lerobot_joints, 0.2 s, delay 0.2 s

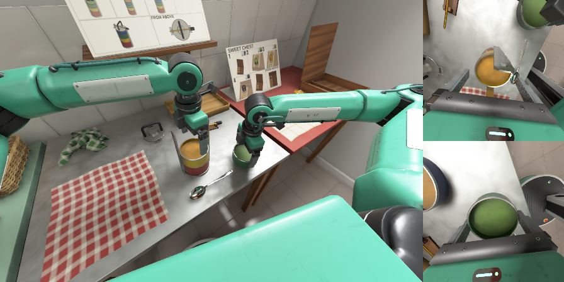R joints 98 62 -100 132 -89 85 -18, 424 -258 39, 0 0 -100, -100 4 0, 103. L joints 104 11 -88 104 104 -91 22, 455 -66 149, 0 1 -100, -95 -31 0, 110. Torso joints 493. Base. Camera 132 -26 483, 65 -21 -73, -30 -95 0
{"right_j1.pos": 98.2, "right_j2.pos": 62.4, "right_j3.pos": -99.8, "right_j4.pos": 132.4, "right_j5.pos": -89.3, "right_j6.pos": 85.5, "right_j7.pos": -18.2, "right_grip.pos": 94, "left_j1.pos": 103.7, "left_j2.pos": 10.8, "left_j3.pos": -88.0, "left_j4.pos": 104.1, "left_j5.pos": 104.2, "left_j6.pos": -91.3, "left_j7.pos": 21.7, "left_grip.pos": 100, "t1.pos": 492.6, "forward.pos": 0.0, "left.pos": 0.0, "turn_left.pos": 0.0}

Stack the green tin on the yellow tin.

{"right_j1.pos": 106.5, "right_j2.pos": 57.9, "right_j3.pos": -93.6, "right_j4.pos": 132.0, "right_j5.pos": -76.8, "right_j6.pos": 92.2, "right_j7.pos": -17.0, "right_grip.pos": 82, "left_j1.pos": 110.2, "left_j2.pos": 11.7, "left_j3.pos": -82.6, "left_j4.pos": 97.3, "left_j5.pos": 111.4, "left_j6.pos": -98.7, "left_j7.pos": 16.5, "left_grip.pos": 100, "t1.pos": 492.6, "forward.pos": -0.2, "left.pos": -0.1, "turn_left.pos": 0.0}
